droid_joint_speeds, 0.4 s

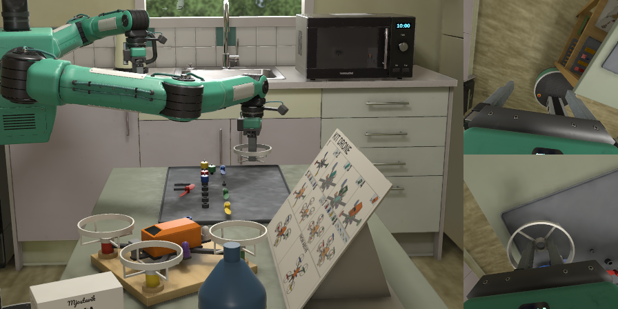R joints 82 24 -87 73 -97 88 70, 703 -126 848, 0 0 -100, -35 -94 1, 28. L joints 108 65 -90 130 106 -97 66, 417 278 1023, 0 0 -100, 0 -100 0, 110. Torso joints 562. Base. Camera 158 -2013 1341, 24 94 -24, 97 -25 -1

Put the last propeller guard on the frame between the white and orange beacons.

[0.10, 0.44, 0.07, 0.49, 0.09, 0.15, 0.07, 0.84, 0.00, 0.00, 0.00, 0.00, 0.00, 0.00, 0.00, 0.00, 0.000, 0.000, 0.000, 0.000]
